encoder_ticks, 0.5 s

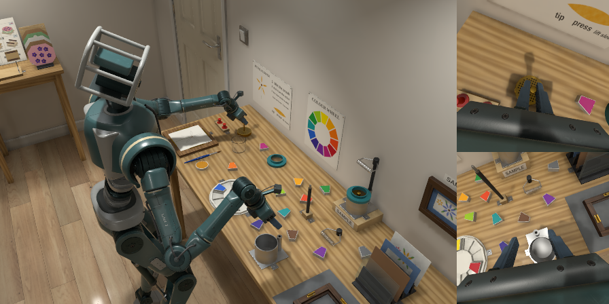R joints -7 39 28 126 -137 97 10, 392 -440 170, 51 -8 -86, -13 -99 1, 60. L joints 51 25 -41 59 -149 63 28, 686 288 73, 55 6 -84, 13 -99 1, 13. Torso joints 436. Base. Camera -210 -1319 1265, 36 72 -60, 88 -47 -4
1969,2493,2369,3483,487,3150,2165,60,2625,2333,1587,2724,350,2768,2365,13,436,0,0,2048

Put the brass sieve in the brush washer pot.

1969,2493,2370,3483,487,3150,2164,60,2657,2378,1595,2873,407,2893,2344,0,436,0,0,2048
